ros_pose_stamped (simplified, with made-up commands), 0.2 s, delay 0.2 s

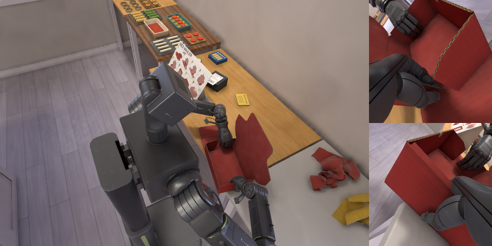R 371 -118 840, 1 3 -100, 15 99 4, 3, tips 13 33 104, 19 50 104, 4 48 104, -11 47 102, -23 48 91. L 454 122 857, 8 -1 -100, 19 98 0, 0, tips 12 -31 104, 17 -41 104, 3 -45 105, -11 -48 103, -23 -50 92. Base. Camera -66 -405 1884, 30 57 -77, 89 -46 1
right_pose: {position: {x: 0.3711, y: -0.1180, z: 0.8397}, orientation: {x: 0.075, y: 0.997, z: 0.017, w: 0.003}}
right_gripper: {position: 0.0032}
right_thumb: {thumb_x: 0.0130, thumb_y: 0.0333, thumb_z: 0.1038}
right_index: {index_x: 0.0185, index_y: 0.0496, index_z: 0.1036}
right_middle: {middle_x: 0.0040, middle_y: 0.0485, middle_z: 0.1042}
right_ring: {ring_x: -0.0109, ring_y: 0.0471, ring_z: 0.1019}
right_little: {little_x: -0.0231, little_y: 0.0478, little_z: 0.0909}
left_pose: {position: {x: 0.4542, y: 0.1219, z: 0.8569}, orientation: {x: 0.095, y: 0.995, z: -0.003, w: 0.042}}
left_gripper: {position: 0.0000}
left_thumb: {thumb_x: 0.0122, thumb_y: -0.0315, thumb_z: 0.1042}
left_index: {index_x: 0.0173, index_y: -0.0414, index_z: 0.1039}
left_middle: {middle_x: 0.0033, middle_y: -0.0446, middle_z: 0.1055}
left_ring: {ring_x: -0.0107, ring_y: -0.0477, ring_z: 0.1030}
left_little: {little_x: -0.0231, little_y: -0.0500, little_z: 0.0920}
base: {forward: 0.0000, left: 0.0000, turn_left: 0.000}

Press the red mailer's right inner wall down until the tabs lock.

right_pose: {position: {x: 0.3705, y: -0.1175, z: 0.8367}, orientation: {x: 0.074, y: 0.997, z: 0.020, w: 0.002}}
right_gripper: {position: 0.0000}
right_thumb: {thumb_x: 0.0173, thumb_y: 0.0685, thumb_z: 0.0812}
right_index: {index_x: 0.0170, index_y: 0.0346, index_z: 0.0965}
right_middle: {middle_x: 0.0039, middle_y: 0.0386, middle_z: 0.0992}
right_ring: {ring_x: -0.0099, ring_y: 0.0411, ring_z: 0.0989}
right_little: {little_x: -0.0230, little_y: 0.0483, little_z: 0.0909}
left_pose: {position: {x: 0.4548, y: 0.1225, z: 0.8568}, orientation: {x: 0.093, y: 0.995, z: -0.003, w: 0.042}}
left_thumb: {thumb_x: 0.0182, thumb_y: -0.0684, thumb_z: 0.0807}
left_index: {index_x: 0.0163, index_y: -0.0250, index_z: 0.0940}
left_middle: {middle_x: 0.0046, middle_y: -0.0310, middle_z: 0.0975}
left_ring: {ring_x: -0.0099, ring_y: -0.0397, ring_z: 0.0989}
left_little: {little_x: -0.0225, little_y: -0.0456, little_z: 0.0909}
base: {forward: 0.0000, left: 0.0001, turn_left: 0.000}
